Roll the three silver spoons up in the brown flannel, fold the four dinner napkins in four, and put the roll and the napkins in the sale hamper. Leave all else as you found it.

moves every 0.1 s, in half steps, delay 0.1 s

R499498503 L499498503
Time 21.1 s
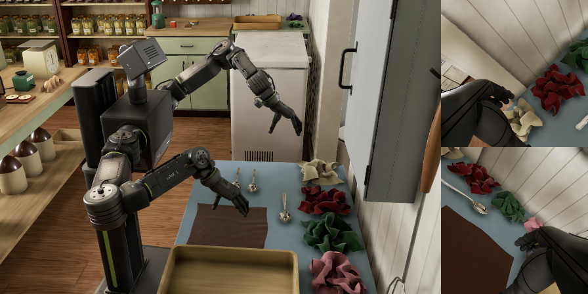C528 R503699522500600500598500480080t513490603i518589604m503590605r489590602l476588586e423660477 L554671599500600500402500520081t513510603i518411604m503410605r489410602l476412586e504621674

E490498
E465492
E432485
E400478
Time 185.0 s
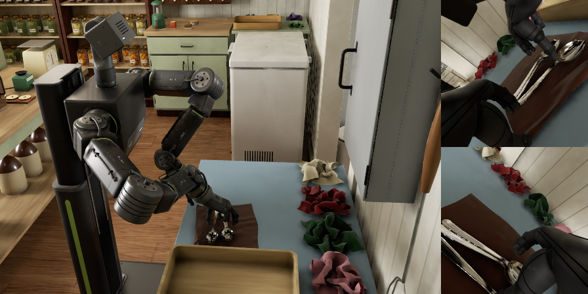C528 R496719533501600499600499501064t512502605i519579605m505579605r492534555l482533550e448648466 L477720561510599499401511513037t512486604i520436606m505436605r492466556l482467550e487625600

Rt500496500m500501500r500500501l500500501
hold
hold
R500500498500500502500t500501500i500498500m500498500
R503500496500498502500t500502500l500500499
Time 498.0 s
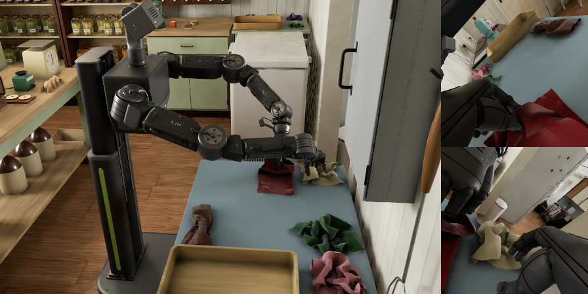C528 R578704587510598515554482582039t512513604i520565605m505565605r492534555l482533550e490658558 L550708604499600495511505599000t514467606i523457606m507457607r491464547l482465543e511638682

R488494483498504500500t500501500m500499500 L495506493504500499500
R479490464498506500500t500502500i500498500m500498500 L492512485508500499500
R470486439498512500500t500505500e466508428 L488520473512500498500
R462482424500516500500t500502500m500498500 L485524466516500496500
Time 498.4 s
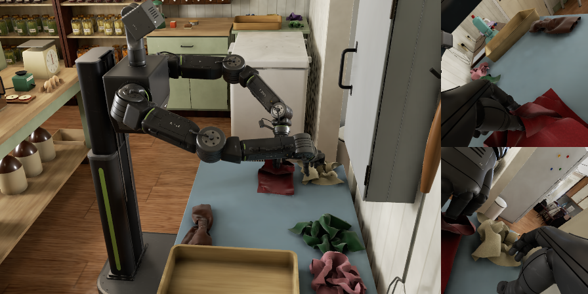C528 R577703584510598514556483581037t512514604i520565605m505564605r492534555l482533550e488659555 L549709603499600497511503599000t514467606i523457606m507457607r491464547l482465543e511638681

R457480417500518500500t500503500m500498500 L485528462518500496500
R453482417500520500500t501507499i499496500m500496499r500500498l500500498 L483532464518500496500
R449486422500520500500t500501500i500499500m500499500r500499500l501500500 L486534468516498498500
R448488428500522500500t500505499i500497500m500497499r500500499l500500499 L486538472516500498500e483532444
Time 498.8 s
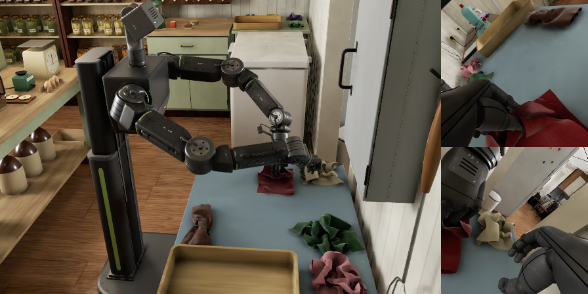C528 R571701572512598513563483575029t513520604i520562605m505561605r492534554l482533549e481660541 L547714598501600506511494599000t514467606i523457606m507457607r491464547l482465543e510639672

R445490433500524500500t500497500i500499500m500501500r500500501l500500501 L487540476516500498500e483542446
R445490437500524500500t500499500i500501500 L487540477516500498500e479546450
R451492448500522500500t500497501i500500501m500501501r500500501 L489536481514500498500e478544454
R458494459500518500500i500499500 L490530485e481536462
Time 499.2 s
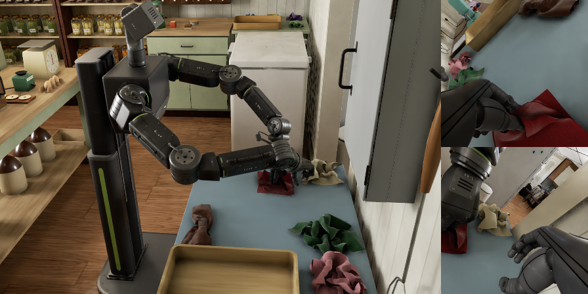C528 R564699561513598511572483567030t513519604i520561605m505561605r492534555l482533550e470661529 L546720594501599514511486598000t514467606i523457606m507457608r491464547l482465543e507643664

R473496475i500499500 L493520493506500497500e489528475
L496510499e492516489
R492498497
R496498501500502500500
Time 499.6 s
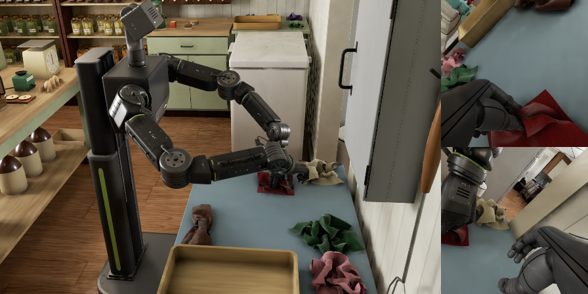C528 R559699556514598510576483562031t513518605i520561605m505561605r492534555l482533550e464661523 L545723592502598517511482598000t514467606i523457606m507457608r491464547l482465543e505648660

hold
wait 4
R501498504
L499498504
hold
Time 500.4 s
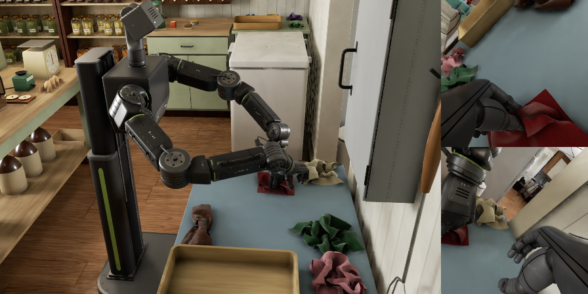C528 R559699556514598510577482562031t513518605i520561605m505561605r492534555l482533550e463661523 L545723592502598517511482598000t514467606i523457606m507457608r491464547l482465543e505648660

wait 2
L496500503498498500500
L496500499496498501500t499485495i496508497m497509495r500500501l500500501
L496502497494496501500t499495498i498501499m498501497r500502505l501502503
L497502494492496501500t498496498m498502497l501502506e497518504
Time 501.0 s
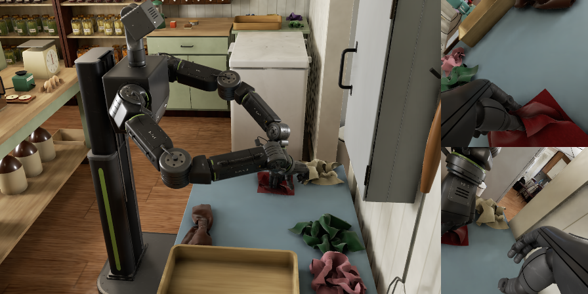C528 R560699556514598510577482562031t513518605i520561605m505561605r492534555l482533550e464661523 L545723592502599517510483598000t514467606i523457606m507457608r491464547l482465543e505648660

L497502494490496501500t499502498i499495500m499496498r500501507
L497502492490496501500t499499498i498499500m500499499
L497500494488494502500t500505498i498493499m500493499e499522510
L497500494488494502500t500502500i499497500m500497500l500500501
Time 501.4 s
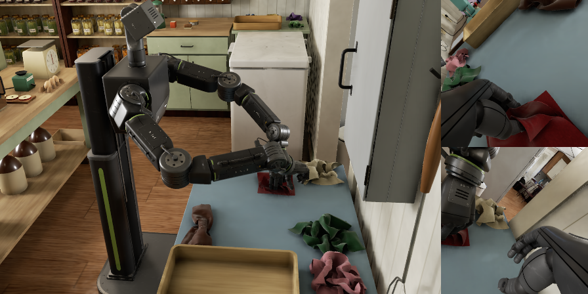C528 R560699557514598510577483562031t513518605i520561605m505561605r492534555l482533550e464661523 L545724591501599513509487599000t513467605i521454606m505454605r491466554l482467549e505650661

L497498496486494500500t500507500i500493500m500493500
L497498496486494500500t500504500i500497500m500497500e501522520
L497500496486494500500t500509500i500492500m500492500
L499498494486492500500t500508500i500493500m500493500
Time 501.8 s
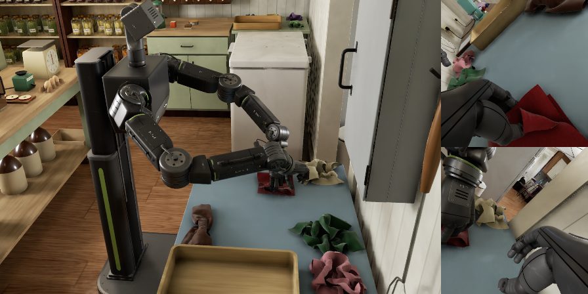C528 R560699556514598510577482562031t513518605i520561605m505561605r492534555l482533550e464661523 L545724589500600506506494600012t512472604i520448605m505448605r491466555l482467550e506652664

L496498488488492500500
L496498482490492499500
L495498474492492501500
L492498469494492501500
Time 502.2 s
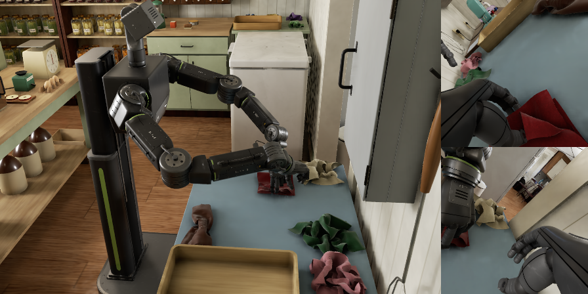C528 R560699557514598510577483562031t513518605i520561605m505561605r492534555l482533550e464661523 L545724587500600500502500600026t512480604i520442605m505441605r491466555l482467550e506654666

L494498471494492501500
L493496477494490499500
L496490486492490499500
L499482494490488499500
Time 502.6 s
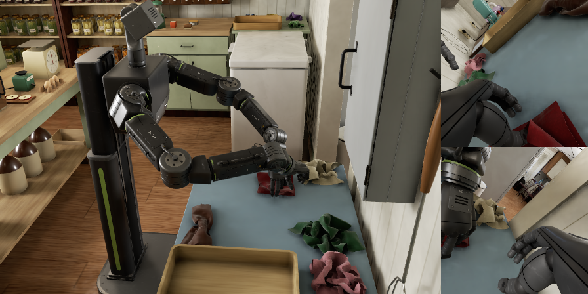C528 R560699556514598510577483562031t513518605i520561605m505561605r492534555l482533550e464661523 L544724582500600497497503600026t512480604i520441605m505441605r491466555l482467550e505655663

L500468500490488499500
L499456504488488500500
L499448504488486498500
L497444508488486498500
